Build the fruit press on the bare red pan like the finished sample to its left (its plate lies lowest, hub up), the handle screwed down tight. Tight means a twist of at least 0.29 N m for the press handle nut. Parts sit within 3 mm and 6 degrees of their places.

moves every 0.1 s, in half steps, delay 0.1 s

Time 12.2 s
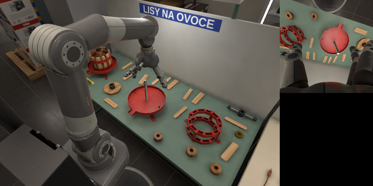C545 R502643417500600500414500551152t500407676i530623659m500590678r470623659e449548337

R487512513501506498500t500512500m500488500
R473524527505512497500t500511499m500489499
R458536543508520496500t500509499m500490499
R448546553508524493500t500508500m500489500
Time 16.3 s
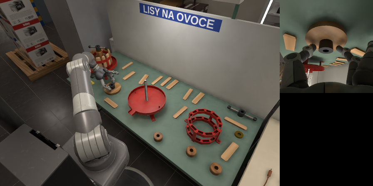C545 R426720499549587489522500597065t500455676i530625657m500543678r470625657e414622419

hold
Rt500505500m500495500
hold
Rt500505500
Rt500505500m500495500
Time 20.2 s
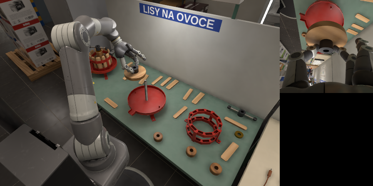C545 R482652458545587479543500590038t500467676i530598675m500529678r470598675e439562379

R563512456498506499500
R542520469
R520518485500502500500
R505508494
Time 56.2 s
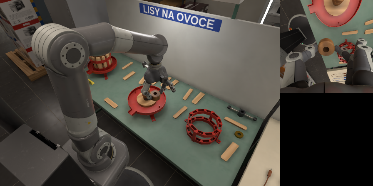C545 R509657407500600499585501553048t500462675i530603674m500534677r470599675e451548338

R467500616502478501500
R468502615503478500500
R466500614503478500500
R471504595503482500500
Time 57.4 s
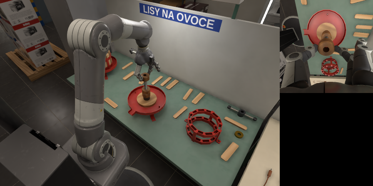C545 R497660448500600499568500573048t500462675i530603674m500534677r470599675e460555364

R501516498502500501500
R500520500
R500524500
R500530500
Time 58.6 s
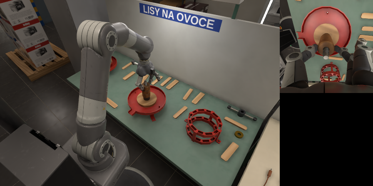C545 R498680448499600500568500573048t500462675i530603674m500534677r470599675e464559371

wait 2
Rt500504499i500503498m500494499
Rt500499500i500501500m500499500
Rt500498500m500501500
Rt500497500m500503500
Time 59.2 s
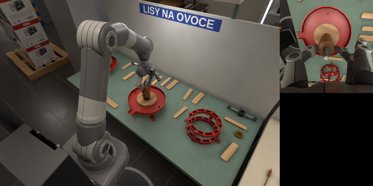C545 R497680448499600501568500573049t500462675i530602674m500534677r470599675e464559370

Rt500497500m500504500
Rt500492500i500506496m500509500r500507496
Ri500514491r500514491
Rr500515491
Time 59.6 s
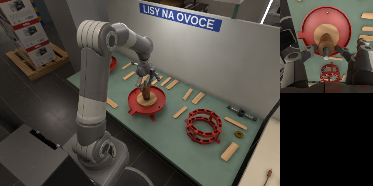C545 R497680448499600501568500573058t500458676i530604673m500539678r470600675e464559370

Ri500512491m500503500r500515490
Ri500510492r500513490
Ri500508493r500508494
Rr500505496
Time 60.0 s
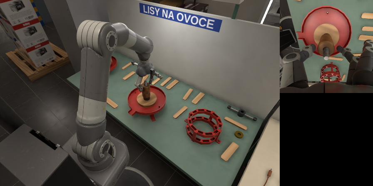C545 R497680448499600501568500573068t500453675i530619662m500545678r470618663e464559370

Rr500504496
hold
Ri500501499
Rt500497501i500499501m500503501r500499501
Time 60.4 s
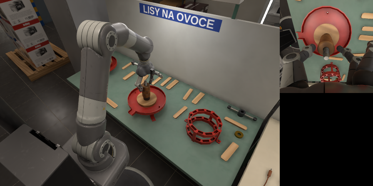C545 R497680448499600501568500573069t500453675i530624657m500545678r470624658e464559370

Rt500486504i500491507m500512503r500491507
Rt500470504i500479515m500529503r500479515
Rt500460500i500474517m500533501r500472517
Rt500468497i500475514m500532497r500475514
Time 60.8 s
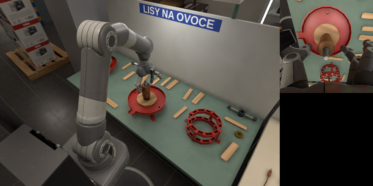C545 R497680448499600501568500573107t500434680i530611667m500565681r470611667e464559370

Rm500519497
Rm500510498
Rt500495498m500504499
Rt500497499
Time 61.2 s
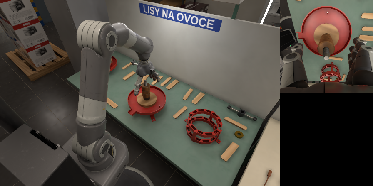C545 R497680448499600501568500573152t500410677i530591678m500590678r470591678e464559370

R504500498t500506499i500491500m500491500r500491500
R512502494500498500500t500512500i500487500m500488500r500488500
R519504489499496502500t500512500i500488500m500489500r500489500
R520504488498494503500t500509500i500489500m500489500r500489500
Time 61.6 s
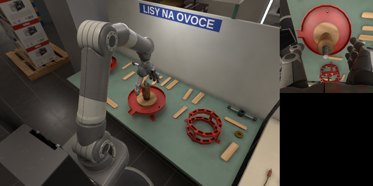C545 R499680447499600500567500574140t500417676i530580678m500580679r470581678e464559370

R525502484498492503500t500507500i500488500m500489500r500489500
R536504477496490502500t500507500i500489500m500489500r500489500
R546506470495490503500t500507500i500489500m500489500r500489500
R551508471495488503500t500507499i500488500m500489500r500489500
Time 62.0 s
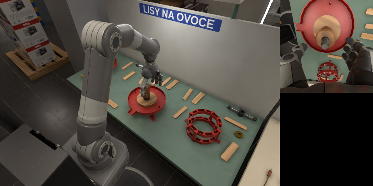C545 R506681442497600498562504578119t500425677i530567678m500567678r470568678e467560370

R551508471495488503500t500507499i500488500m500489500r500489500
R550508468495488503500t500508500i500488500m500489500r500489500
R552506467495486503500t500509500i500488500m500489500r500488500
R553506468493486502500t500510500i500488500m500488500r500488500
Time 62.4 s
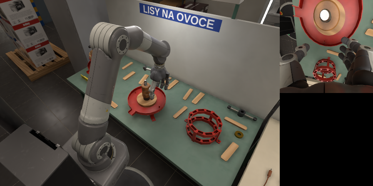C545 R517683436494600493554509584097t500433676i530553678m500554678r470555678e473562371

R552508470493486502500t500511500i500488500m500488500r500488500
R552508470493488502500t500511500i500488500m500488500r500488500
R552508467493488502500t500510500i500489500m500488500r500488500
R550506468493486502500t500511500i500495500m500495500r500495500
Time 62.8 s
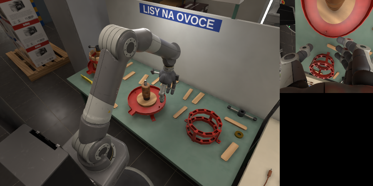C545 R529684428493599488545514588072t500445676i530538678m500540678r470540678e479565372

R550508468493486502500t500511500i500496500m500494500r500494500
R552508470493488502500t500512500
R553508468493486502500t500512500
R551508471493486502500t500502499i500498499m500498499
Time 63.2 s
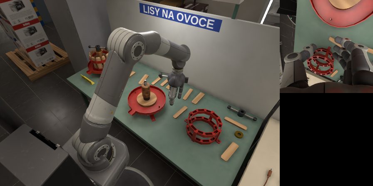C545 R540686421492598482535520592052t500457676i530533678m500533678r470533678e485568372

R552510472493488502500t500504499i500497499m500497499r500497499
R553510475493488502500i500499500m500500499r500499500
R553512478493486499500t500505499i500499500m500499500r500498499
R555512482493486499500t500508499i500498500m500498500r500497500
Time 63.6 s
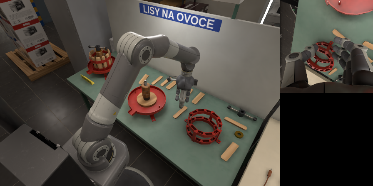C545 R552688415492597476525525594046t500462676i530532678m500531677r470532678e492573374

R554514489493486502500t500509498i500496499m500496499r500496499
R555516492494486501500t500500501i500501500m500501500r500501500
R555516495493488499500t500498501m500503500r500503500
R552516498493488499500m500504501r500504501
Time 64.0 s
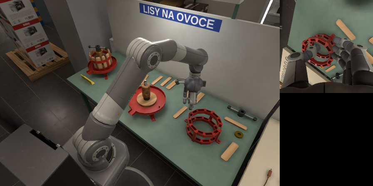C545 R564691412494595470515530594039t500468675i530530677m500530677r470530677e499580377

R553518504493486499500m500502501
R553518504493486499500
R545516505496490499500
R532512502497494498500
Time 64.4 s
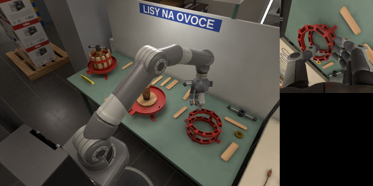C545 R576695413497594465505535593044t500466676i530532678m500533678r470533678e505590381

R522508502498494499500
R519506502498494499500
R514506501
hold
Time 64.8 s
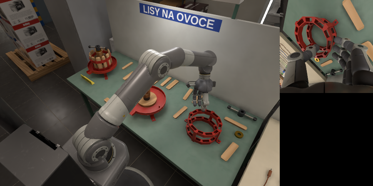C545 R581697413499593463502537593043t500466676i530532678m500533678r470533678e508596383

hold
R500498500
hold
R502508501
R502522501
